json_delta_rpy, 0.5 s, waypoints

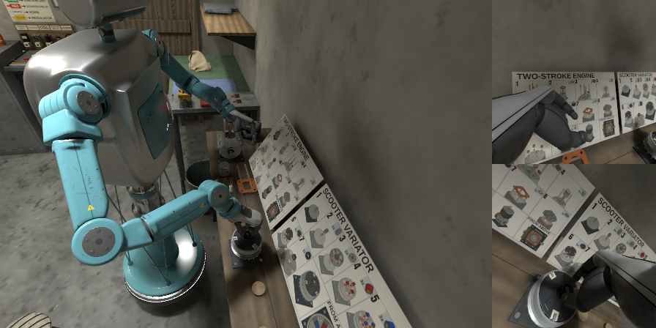R 461 -258 125, 0 -1 -100, 100 4 0, 9, tips 15 30 124, 16 63 126, 7 44 63. L 432 90 231, 19 -72 -67, -97 -25 0, 15, tips 15 -26 124, 15 -69 125, 6 -44 74. Base. Camera 445 -732 836, -1 75 -66, 100 6 6

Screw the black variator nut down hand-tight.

{"right": {"position": {"x": 0.2, "y": 0.7, "z": 2.3}, "rotation": {"roll": 0.6, "pitch": 0.1, "yaw": 48.4}, "grip": 0.14, "thumb": {"thumb_x": 0.0, "thumb_y": -2.4, "thumb_z": 0.3}, "index": {"index_x": -0.5, "index_y": 3.3, "index_z": 0.2}, "middle": {"middle_x": 0.0, "middle_y": -1.0, "middle_z": 6.0}}, "left": {"position": {"x": 0.3, "y": 0.3, "z": 0.2}, "thumb": {"thumb_x": -0.2, "thumb_y": 0.0, "thumb_z": 0.0}, "index": {"index_x": -0.2, "index_y": 0.3, "index_z": 0.0}, "middle": {"middle_x": -0.1, "middle_y": 0.4, "middle_z": -0.4}}, "base": {"forward": 0.0, "left": -0.1, "turn_left": 0.0}}
